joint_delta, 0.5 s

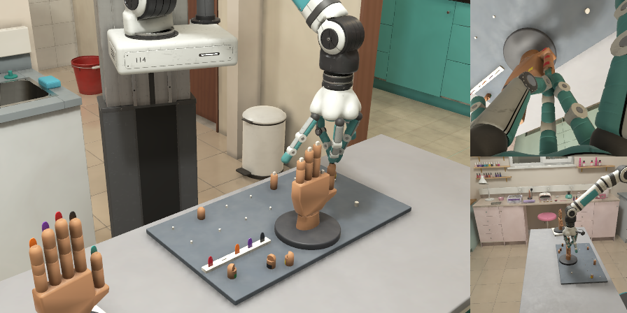R joints -26 45 84 0 50 6, 616 272 183, 1 1 -100, 94 34 1, 0, tips 0 1 143, 101 -33 138, 6 7 151, -6 7 148, -102 -33 138. Torso joints 792. Base. Camera 1578 -270 685, -86 29 -43, 32 95 1

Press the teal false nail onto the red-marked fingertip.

R496474525502496498546t500466503i511497491m511518494r488518498l492498493 B500500500
